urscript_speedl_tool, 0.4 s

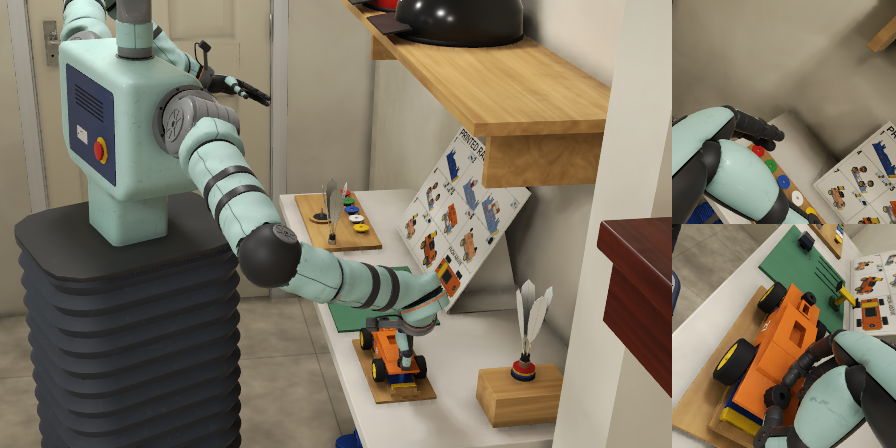R 149 892 1350, 1 100 -8, 1 8 100, 12, tips 14 22 90, 15 57 92, 6 37 60. L -169 641 2086, 80 26 -54, -45 -34 -83, 81, tips 13 10 103, 18 -89 104, 3 -89 105. Base. Camera 1747, 1 42 91, 100 -3 0

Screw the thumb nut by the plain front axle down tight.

speedl(in_tool([0.002, 0.003, 0.001, -0.02, -0.15, -2.13]), a=5) # right
rq_move(217) # right
set_thumb([0.000, 0.000, 0.000]) # right
set_index([0.000, 0.000, 0.000]) # right
set_middle([0.000, -0.002, 0.002]) # right
speedl(in_tool([0.000, 0.000, 0.001, 0.00, 0.00, 0.00]), a=5) # left
rq_move(0) # left
set_thumb([0.000, 0.000, 0.000]) # left
set_index([0.000, 0.000, 0.000]) # left
set_middle([0.000, 0.000, 0.000]) # left
set_base([0.000, 0.000, 0.000])
